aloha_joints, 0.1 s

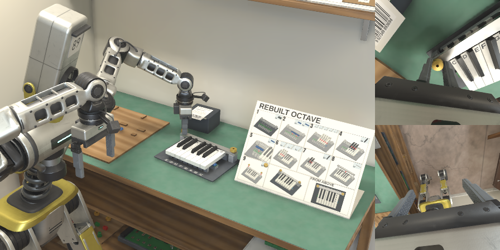R joints 140 35 -99 106 -46 98 -109, 322 -113 341, 0 0 -100, 0 -100 0, 110. L joints 52 125 -82 99 109 -64 7, 153 616 65, 0 0 -100, 58 -81 0, 25. Torso joints 407. Base. Camera 1093 -970 1033, -45 77 -46, 86 51 2
[0.906, 2.175, -1.432, 1.736, 1.894, -1.110, 0.130, 0.22, 2.436, 0.608, -1.722, 1.847, -0.795, 1.719, -1.897, 1.00, 0.407, 0.000, 0.000, 0.000]

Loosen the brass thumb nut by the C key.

[0.840, 2.182, -1.412, 1.737, 1.934, -1.071, 0.612, 0.00, 2.436, 0.608, -1.722, 1.847, -0.795, 1.719, -1.898, 1.00, 0.407, 0.000, 0.000, 0.000]
